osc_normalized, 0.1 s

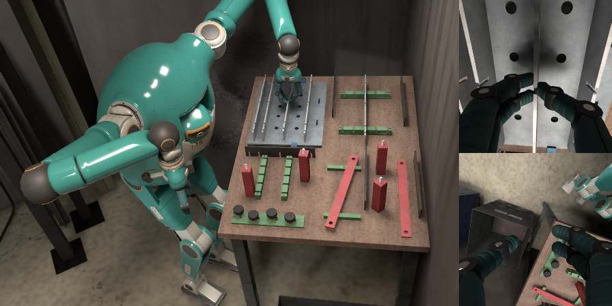R 310 -322 258, 0 0 -100, -68 73 0, 39, tips 0 -29 146, 12 27 147, -12 27 147. L 274 361 70, -7 -1 -100, 95 30 -7, 0, tips 0 8 144, 12 -8 146, -12 -7 146. Base. Camera 977 -945 1267, -44 57 -69, 86 50 -14

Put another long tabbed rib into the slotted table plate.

[0.000, 0.000, 0.000, 0.000, 0.000, 0.000, 0.37, 0.000, 0.000, 0.000, 0.000, 0.000, 0.000, 0.000, 0.000, 0.000, -0.001, -0.004, -0.018, 0.000, 0.000, 0.000, 1.00, 0.000, 0.000, 0.000, 0.000, 0.000, 0.000, 0.000, 0.000, 0.000, 0.000, 0.000, 0.000]
